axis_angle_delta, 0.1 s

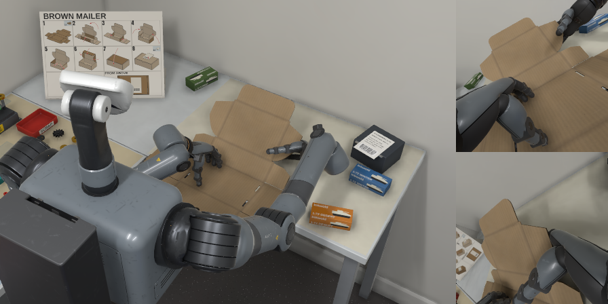R 715 -88 882, -22 94 -27, 86 6 -50, 96, tips 17 -13 122, 29 105 124, 6 107 125, -18 107 121. L 576 71 821, 2 -20 -98, -100 7 -4, 78, tips 17 0 124, 28 -94 125, 6 -95 124, -17 -98 121. Base. Camera -505 -554 2035, 66 34 -67, 48 -88 2

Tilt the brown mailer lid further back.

right thumb: 0.0 0.0 0.0; index: 0.0 0.1 0.0; middle: 0.0 0.0 0.0; ring: 0.0 -0.1 0.1
left position: 0.2 2.2 1.0; rotation: -0.65 -0.26 -0.72 0.8; gripper: 8.4; thumb: 0.0 0.4 0.0; index: 0.0 -0.5 0.0; middle: 0.0 -0.4 0.0; ring: 0.0 -0.2 0.0
base: 0.0 0.0 0.0
